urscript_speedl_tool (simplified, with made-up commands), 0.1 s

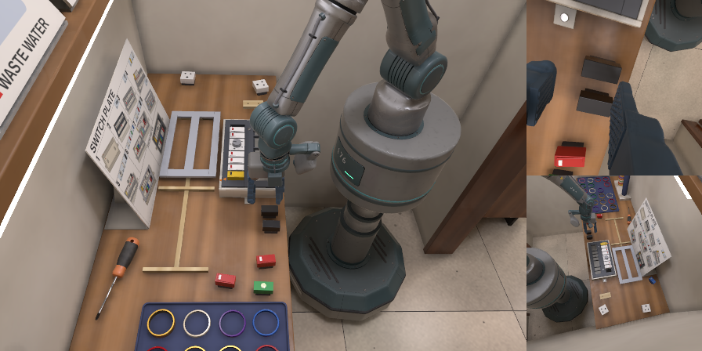R 61 792 600, 8 100 1, 100 -8 0, 52. Base. Camera 1731, 3 76 65, 100 -4 0

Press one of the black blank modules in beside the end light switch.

speedl(in_tool([-0.089, 0.019, 0.057, -0.05, 0.05, 0.08]), a=5)
rq_move(109)
set_base([0.000, 0.000, 0.00])
